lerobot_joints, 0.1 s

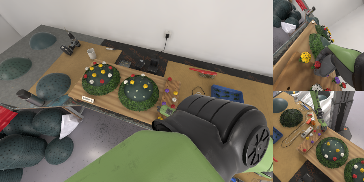R joints -45 34 95 4 3, 238 -350 155, 32 -24 -91, 87 45 19, 24, tips 15 28 125, 24 66 125, 6 67 126, -10 40 64. Torso joints 925. Head -33 60. Camera 106 -37 940, 42 -27 -87, -54 -84 0
{"j1.pos": -45.1, "j2.pos": 34.1, "j3.pos": 94.8, "j4.pos": 3.5, "j5.pos": 3.2, "grip.pos": 25, "thumb_x.pos": 14.9, "thumb_y.pos": 27.9, "thumb_z.pos": 124.5, "index_x.pos": 24.1, "index_y.pos": 66.4, "index_z.pos": 125.0, "middle_x.pos": 6.4, "middle_y.pos": 66.7, "middle_z.pos": 125.7, "ring_x.pos": -10.1, "ring_y.pos": 40.4, "ring_z.pos": 64.2, "t1.pos": 925.2, "pan.pos": -32.9, "tilt.pos": 60.0}

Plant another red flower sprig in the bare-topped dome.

{"j1.pos": -45.6, "j2.pos": 34.7, "j3.pos": 95.4, "j4.pos": 3.5, "j5.pos": 3.4, "grip.pos": 22, "thumb_x.pos": 15.1, "thumb_y.pos": 29.4, "thumb_z.pos": 124.5, "index_x.pos": 24.0, "index_y.pos": 66.0, "index_z.pos": 124.9, "middle_x.pos": 6.4, "middle_y.pos": 65.6, "middle_z.pos": 125.4, "ring_x.pos": -10.1, "ring_y.pos": 40.3, "ring_z.pos": 64.1, "t1.pos": 925.2, "pan.pos": -32.8, "tilt.pos": 60.0}
